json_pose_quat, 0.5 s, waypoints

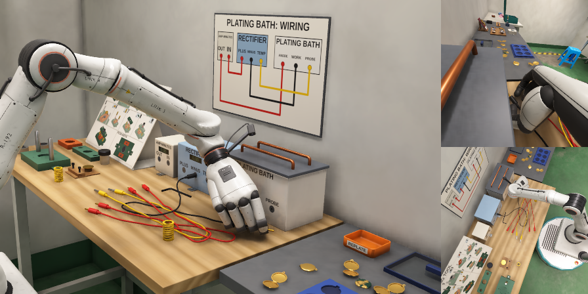R 675 -234 803, 37 -19 -91, -47 -88 0, 12, tips 24 43 155, 25 91 156, 9 62 105, -14 57 94, -30 55 85. Base. Camera -134 -1063 1323, 61 75 -26, 78 -63 2
{"arm": {"position": [0.675, -0.234, 0.803], "rotation": [0.050, 0.948, -0.235, 0.208], "gripper": 0.012, "thumb": [0.024, 0.043, 0.155], "index": [0.025, 0.091, 0.156], "middle": [0.009, 0.062, 0.105], "ring": [-0.014, 0.057, 0.094], "little": [-0.030, 0.055, 0.085]}, "base": [0.000, 0.000, 0.000]}

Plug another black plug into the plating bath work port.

{"arm": {"position": [0.676, -0.235, 0.795], "rotation": [0.050, 0.948, -0.235, 0.209], "gripper": 0.004, "thumb": [0.024, 0.048, 0.154], "index": [0.025, 0.083, 0.156]}}
